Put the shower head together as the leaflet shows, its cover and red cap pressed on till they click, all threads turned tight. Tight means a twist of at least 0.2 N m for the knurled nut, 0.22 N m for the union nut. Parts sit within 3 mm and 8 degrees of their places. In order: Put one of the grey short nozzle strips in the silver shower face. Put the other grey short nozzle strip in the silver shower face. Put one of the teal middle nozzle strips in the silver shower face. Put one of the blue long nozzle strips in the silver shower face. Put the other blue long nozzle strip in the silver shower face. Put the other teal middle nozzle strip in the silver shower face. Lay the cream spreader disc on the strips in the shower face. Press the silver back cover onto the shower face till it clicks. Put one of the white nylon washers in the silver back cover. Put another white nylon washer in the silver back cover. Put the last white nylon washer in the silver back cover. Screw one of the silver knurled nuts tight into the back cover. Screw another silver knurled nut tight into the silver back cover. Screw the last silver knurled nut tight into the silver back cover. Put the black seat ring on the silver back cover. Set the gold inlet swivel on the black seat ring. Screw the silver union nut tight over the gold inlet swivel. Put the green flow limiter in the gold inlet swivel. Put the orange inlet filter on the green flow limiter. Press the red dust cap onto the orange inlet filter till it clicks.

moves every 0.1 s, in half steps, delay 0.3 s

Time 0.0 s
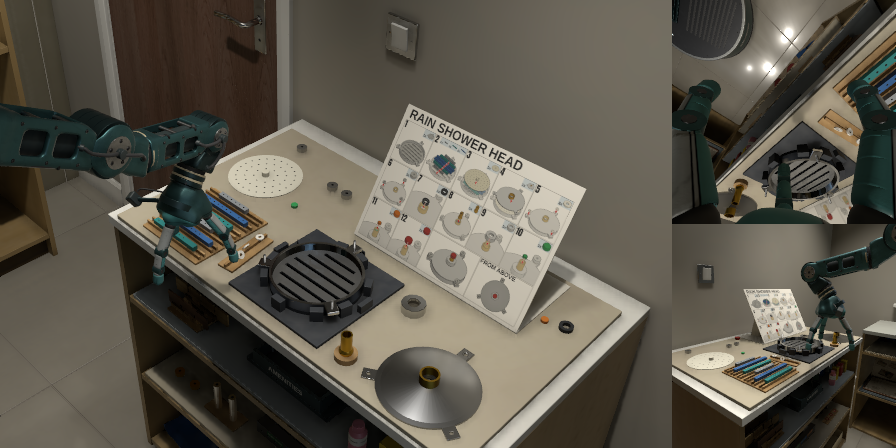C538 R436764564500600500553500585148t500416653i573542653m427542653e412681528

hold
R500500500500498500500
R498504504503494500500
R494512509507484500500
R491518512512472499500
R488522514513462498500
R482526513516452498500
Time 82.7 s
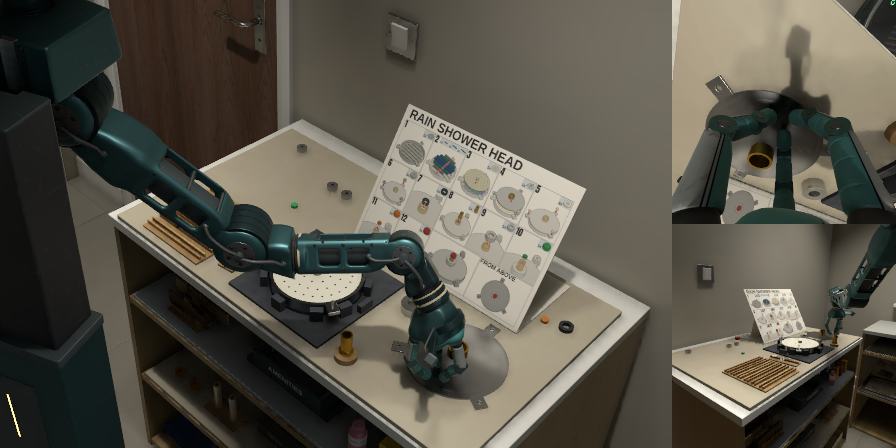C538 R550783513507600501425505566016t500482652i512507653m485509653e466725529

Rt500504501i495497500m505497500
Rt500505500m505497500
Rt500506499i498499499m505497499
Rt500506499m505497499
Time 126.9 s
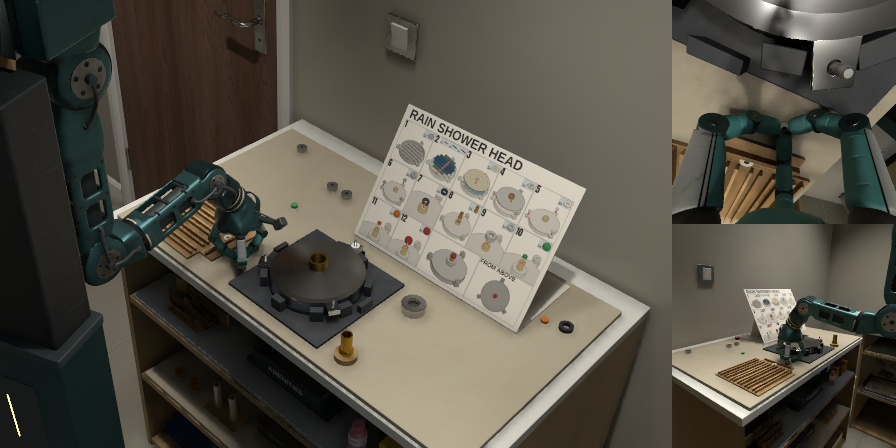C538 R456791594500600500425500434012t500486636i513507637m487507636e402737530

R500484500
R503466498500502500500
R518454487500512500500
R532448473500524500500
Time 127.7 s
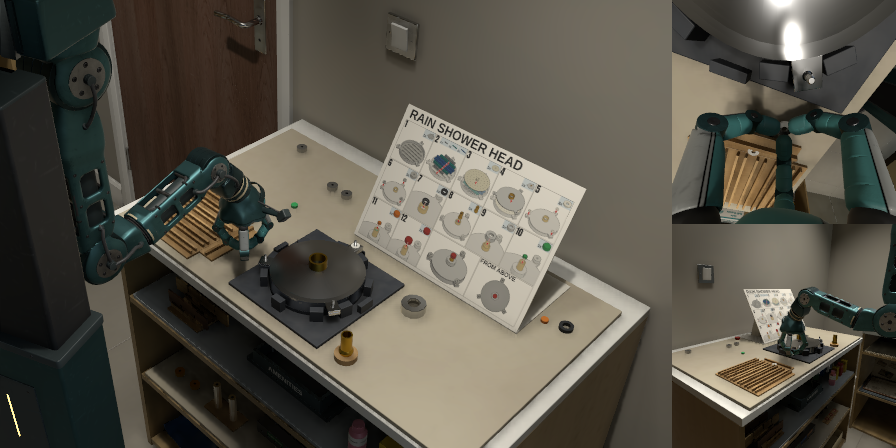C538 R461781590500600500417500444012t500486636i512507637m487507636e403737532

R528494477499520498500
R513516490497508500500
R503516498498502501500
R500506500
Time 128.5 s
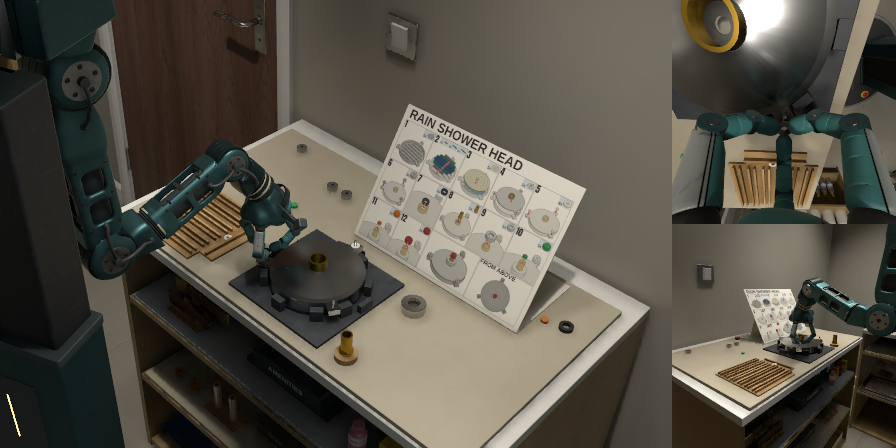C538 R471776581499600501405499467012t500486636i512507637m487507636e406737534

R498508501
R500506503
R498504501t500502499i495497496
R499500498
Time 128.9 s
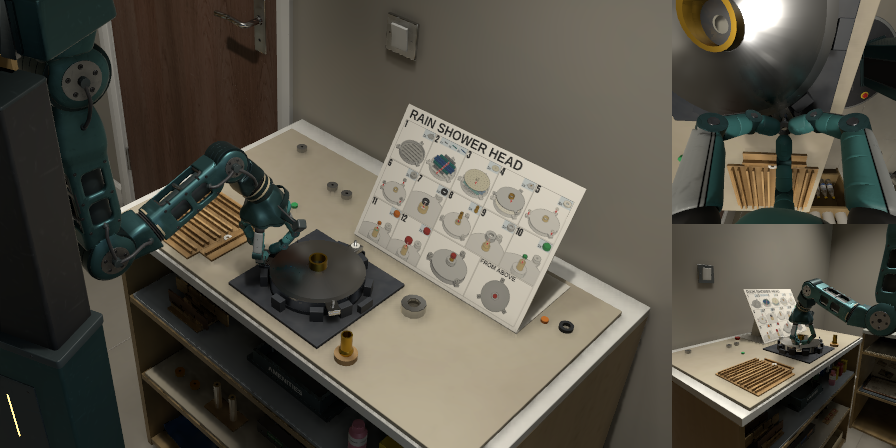C538 R470777581500600500405500467012t500486636i512507637m487507636e405737534

R500500497
R504502499
hold
R502500503
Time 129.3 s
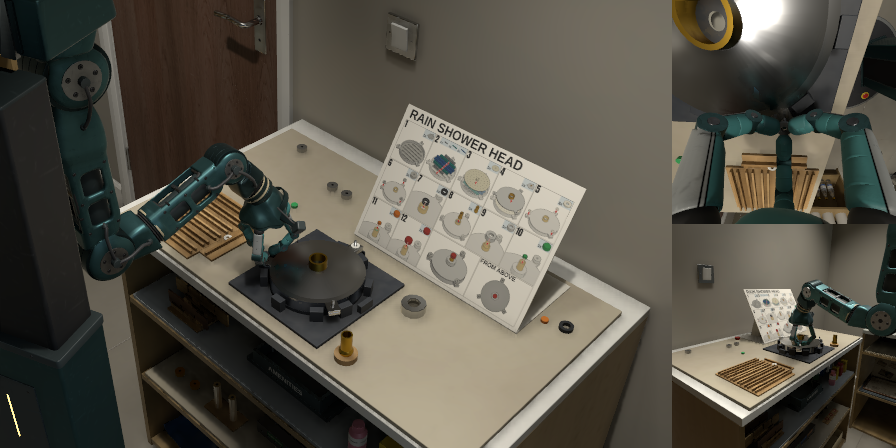C538 R470778581500600500405500467012t500486636i512507637m487507636e405737534

R500500503
hold
R498502501
R500502500
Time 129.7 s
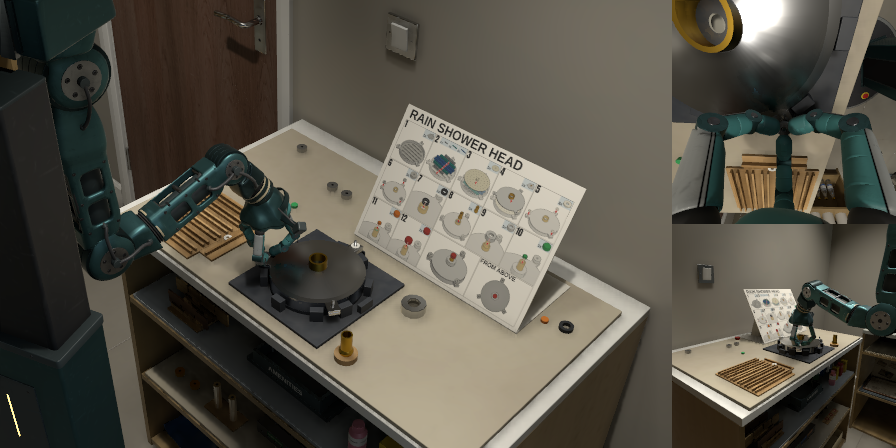C538 R471778581500600500405500467012t500486636i512507637m487507636e405737534

R500504500
R500506500
hold
hold
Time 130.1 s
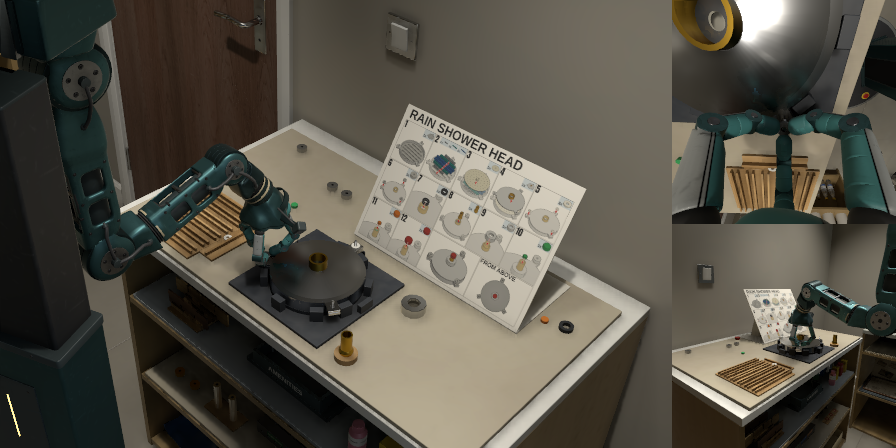C538 R470779582500600500405500467012t500486636i512507637m487507636e405737534

hold
Rt500501499i498498498m502499499
Rt500501500i499500500m501500500
Rt500499500i501501500m499501500
Rt500498500i502501500m498501500
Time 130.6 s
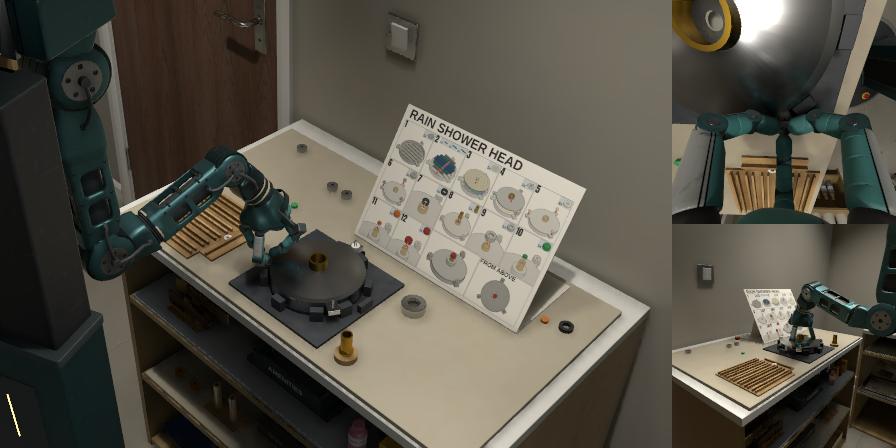C538 R470779582500600500405500467012t500486636i512507637m487507636e405737534

Rt500497500i503502500m497502500
Rt500492500i507504500m493504500
Rt500492500i507504500
hold
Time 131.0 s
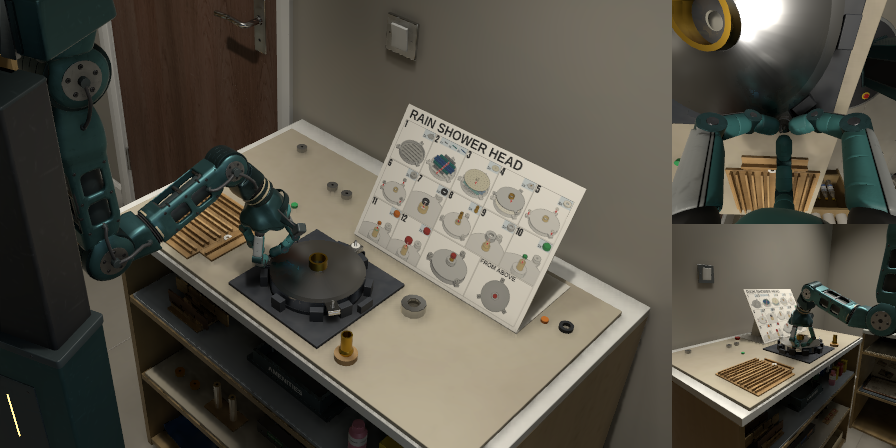C538 R470779582500600500405500467016t500484636i514508637m486508636e405737534

hold
hold
hold
hold
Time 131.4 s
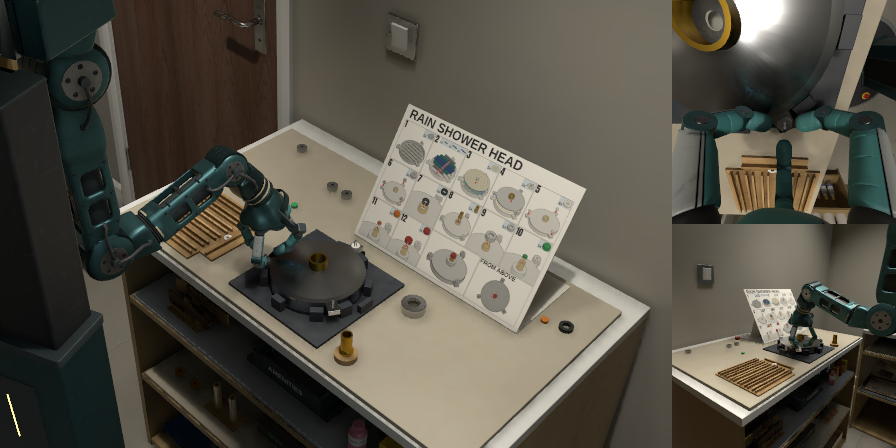C538 R470779582500600500405500467031t500476636i521512637m480512636e405737534

R500488500t500495500i504502500m495503500
R496478505500502500500t500490502i509505502m491505503
R483484528503504500500t500488507i513508510m486508510
R470496550507506502500t500483515i515509515m485509515
R457504567508506504500t500486513i513507512m487507512
R450504580511508504500
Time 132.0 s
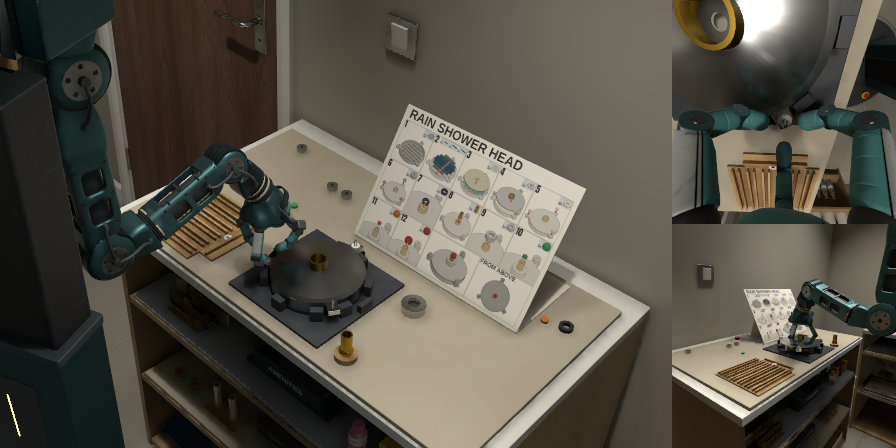C538 R470776583500600501405500469044t500469638i526515638m474515638e406737535

R449504586512510503500
R449504583511510504500
R450506577511508504500t500499500i500500501
R457508570511506504500
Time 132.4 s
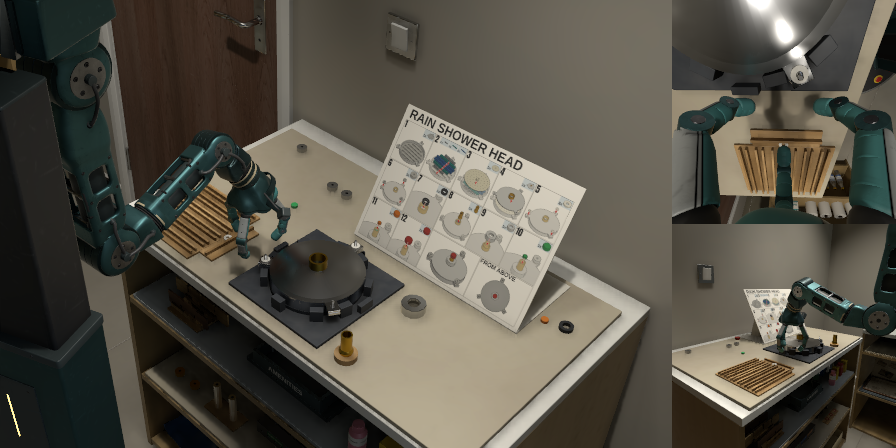C538 R460777599498600508403500474077t500454653i541523652m459523652e408736539

R472512549508504504500
R485516526
R493510510
hold
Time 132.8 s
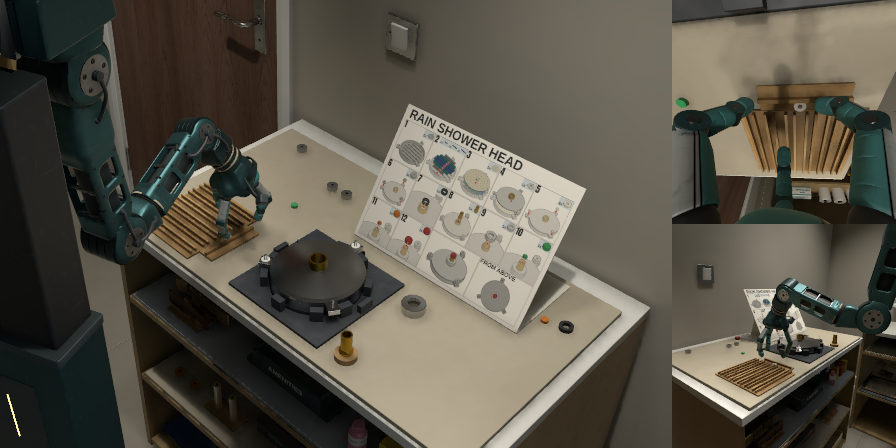C538 R450779616496599516402499480078t500453652i541524653m459524652e409736544

R499500498501502502500
hold
R502500499500500500500
hold
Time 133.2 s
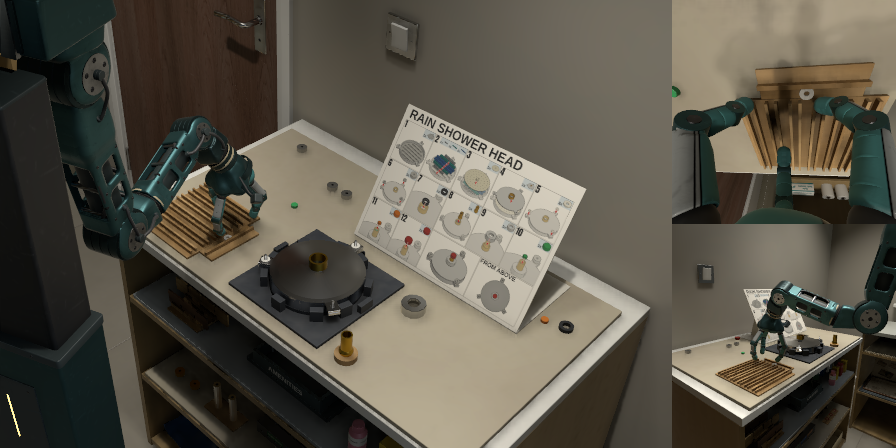C538 R449780617495599516402499480078t500453652i541524653m459524652e409736545

R500502500
R500508500
R500516500
R502518499
R503516500
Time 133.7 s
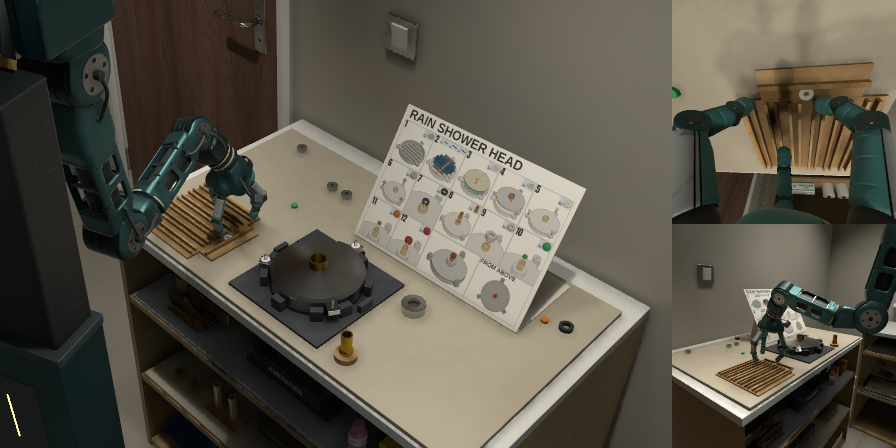C538 R449780617495598517402499480078t500453653i541524653m459524652e409736545

R508510494
R512502489
R515500486
R515500486
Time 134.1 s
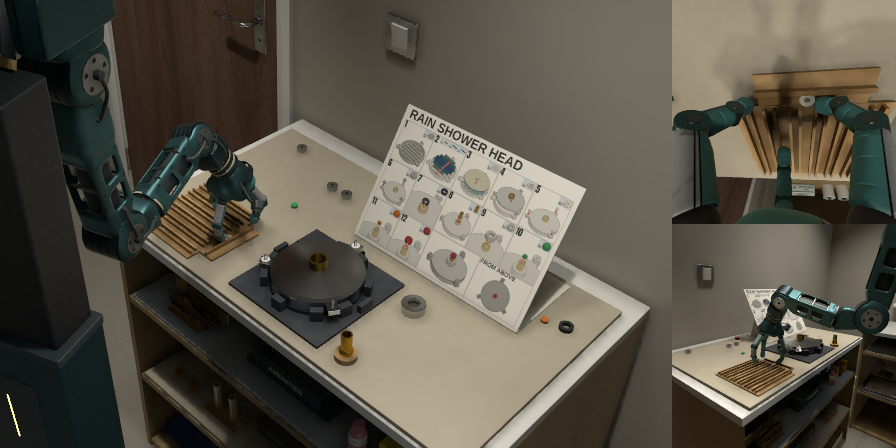C538 R450784617495599516402498480078t500453653i541523653m459524652e409736544

R516500485
R514500485
R514500485
R515500486
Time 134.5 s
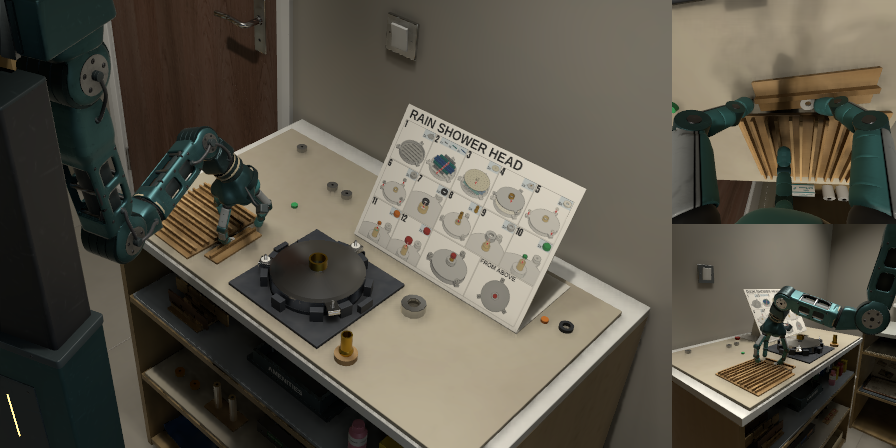C538 R453784614495598517402498480078t500453653i541523653m459524652e409736543

R515500486
R513498488
R508490494
R500482500
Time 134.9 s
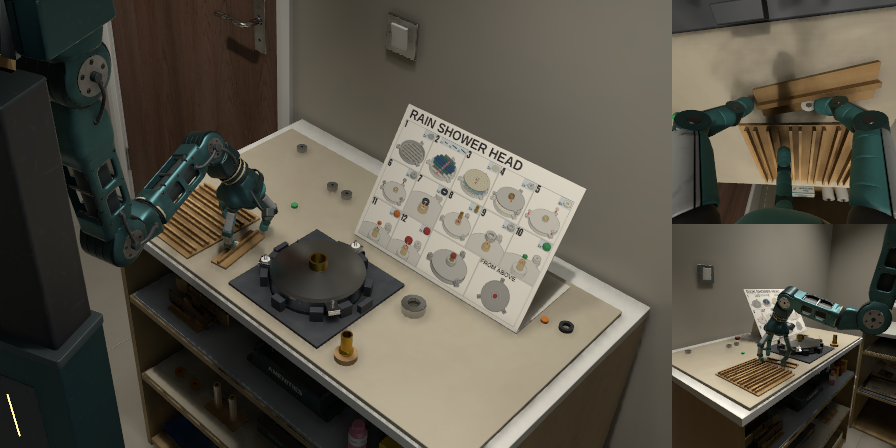C538 R456784611495598517402498480078t500453653i540523653m459524652e409736541

R497480502
R498482504
R498490501
R500496500
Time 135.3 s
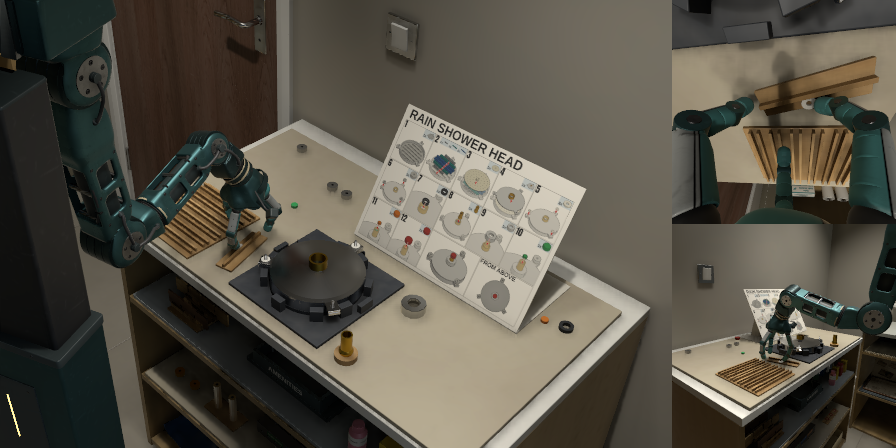C538 R457782610495598517402498480078t500453653i541523653m459524652e409736541

hold
hold
R501498502500508490500
R502496503499518478500
R504494505500522473500
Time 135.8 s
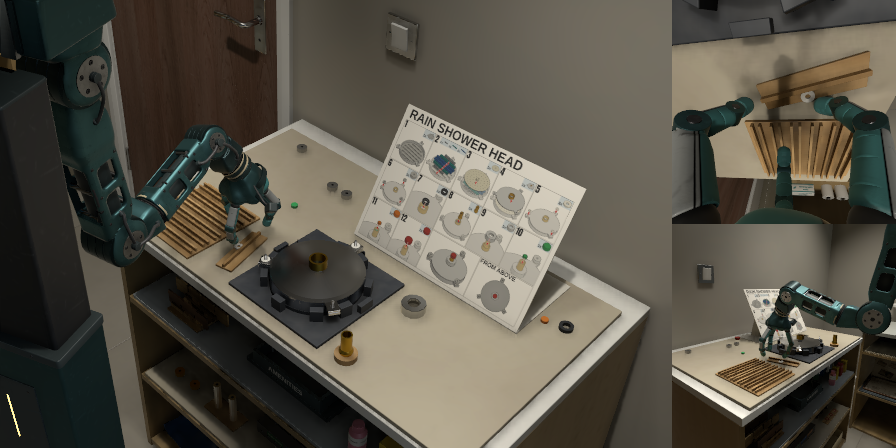C538 R457780610495599517402499480078t500453653i541523653m459524652e409736542

R505496504500522473500
R504496502501522472500
R504498502502520473500
R504506502502516479500
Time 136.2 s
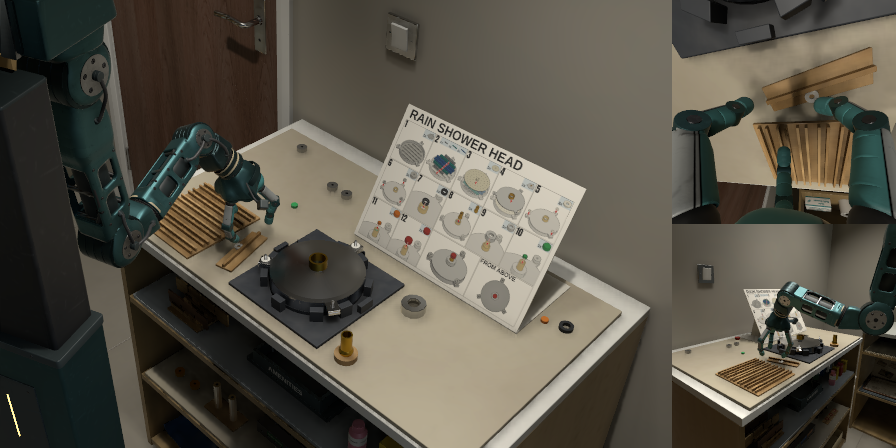C538 R458779611513598516401514493078t500453653i541523653m459524652e407736541

R502514503502512483500
R501510502
R500504500
hold
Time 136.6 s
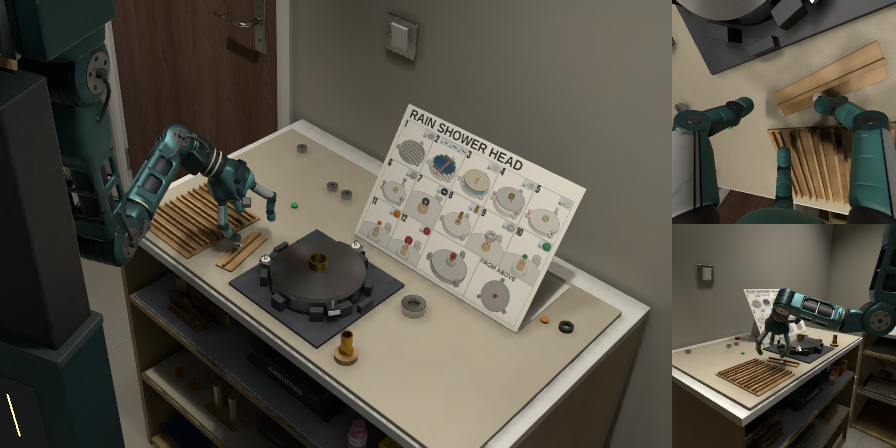C538 R460779611534593514406533508078t500453653i541523653m459524652e406736541

hold
R500510500
R498520501500502500500
hold
R498506501
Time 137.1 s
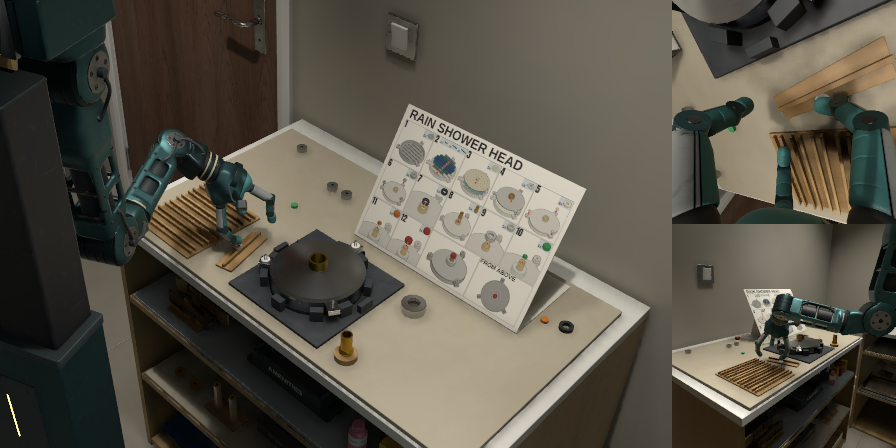C538 R460780611535593514406534508078t500453653i541523653m459524652e406736541

R494506505
R486506508i504502501
R483506510
R483504510i505503501
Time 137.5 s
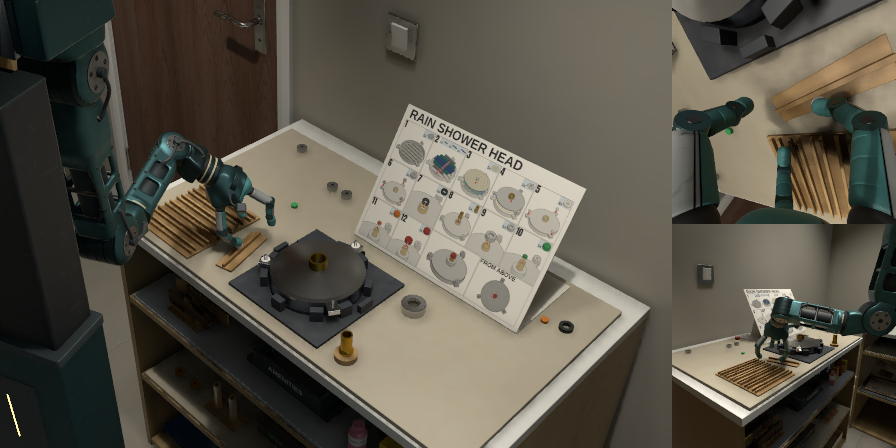C538 R459782611535593513406534509076t500453653i538522652m459524652e406736542

R489490506i505503500
R500476503
R524480505i499500500
R540494510i498499500
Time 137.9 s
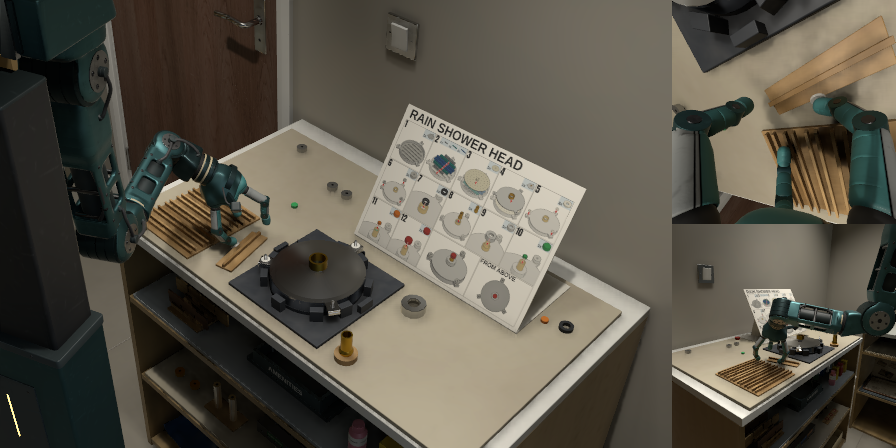C538 R456782613535593513406534509078t500453653i541524653m459524652e406736543

R529512506
R510520503
R500514500
hold
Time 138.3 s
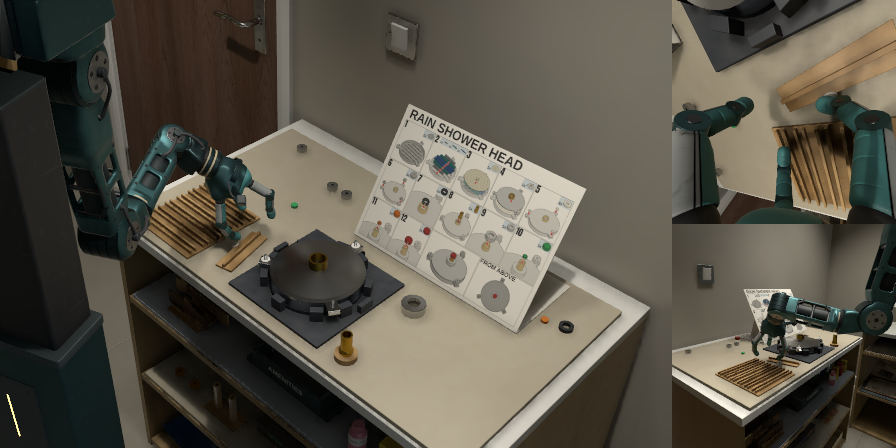C538 R461780615535593514406534509079t500453653i542524653m459524652e407736545

R506500495
R512500493
R517500492
R516500491
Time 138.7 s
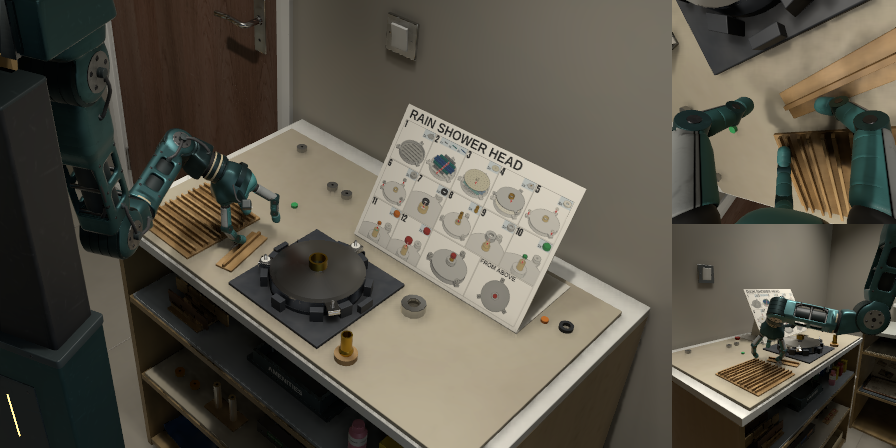C538 R462782615535593514406534509078t500453653i541524653m459524652e407736545

R516500491
R516500491
R516500491
R516500491
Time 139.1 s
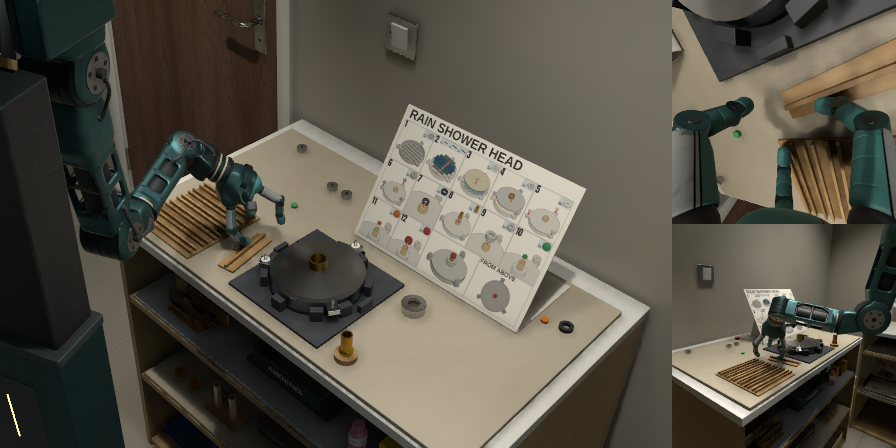C538 R465782613535593514406534509078t500453653i541524653m459524652e408736544

R516500491
R514498492
R506484495
R497470500
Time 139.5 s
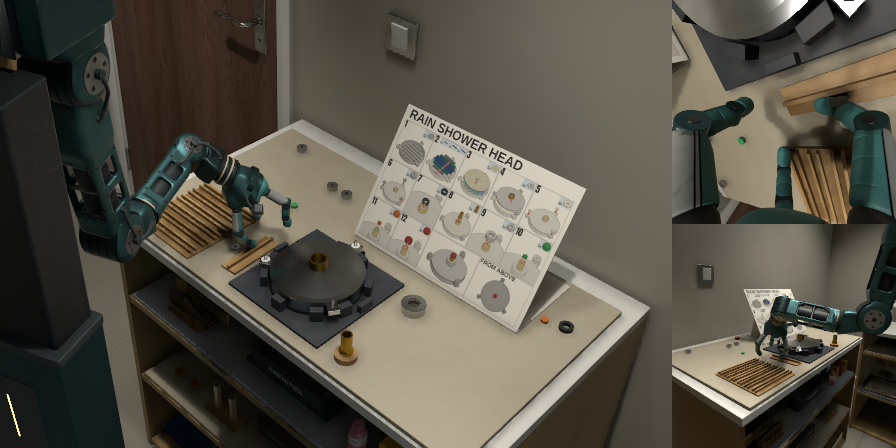C538 R468782611535593513406534509078t500453653i541524653m459524652e408736543

R497476502
hold
hold
hold
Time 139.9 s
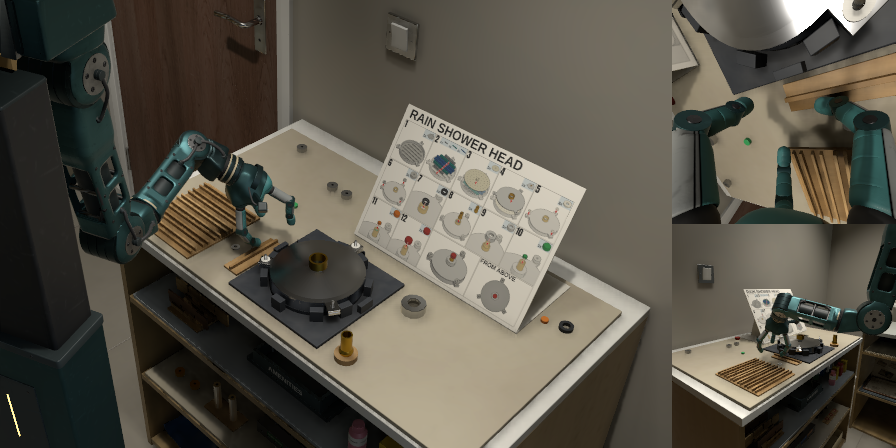C538 R469778610535593514406534509078t500453653i541524653m459524652e408736543

hold
R486500495500510507500t500503500i498499500m502499500
R476500491502522516500t500508493i493496493m507496494
R473502490503528520500t500512488i490494488m510494488
R473502490501530522500t500512485i490494485m511494485
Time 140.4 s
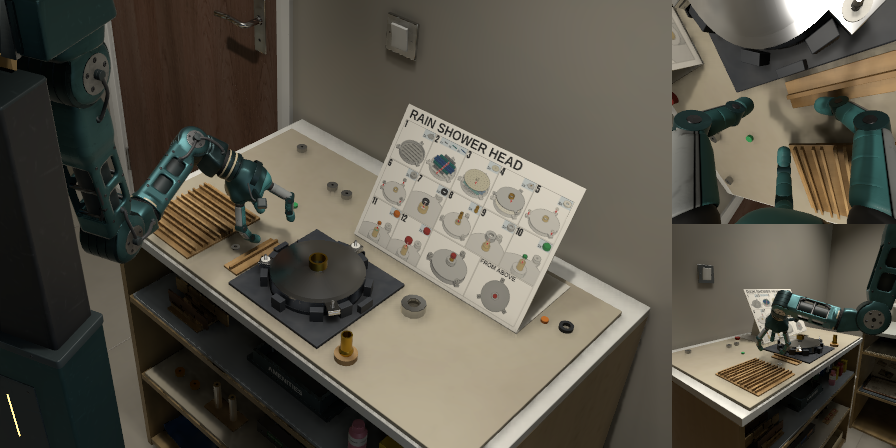C538 R469778610534593513406533510078t500453653i541524653m459524652e408736544

R470502490498530521500t500511490i490494490m510494490
R470502490498530521500t500508495i490494495m510494495
R470502490498532521500i491495499m509495499
R470502490497532520500i495497500m505497500
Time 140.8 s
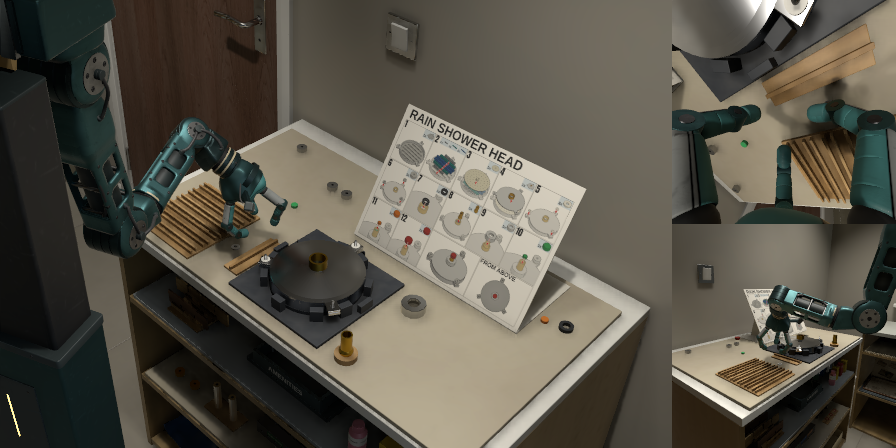C538 R463778608523597509407519531050t500467639i529517639m471517639e410735548

R472504489494530519500t500502500i496497500m504498500
R473510490494528519500t500505500
R480516493495522514500t500504499i497498498m503498498
R488522494496514508500t500511494i487492490m513492490
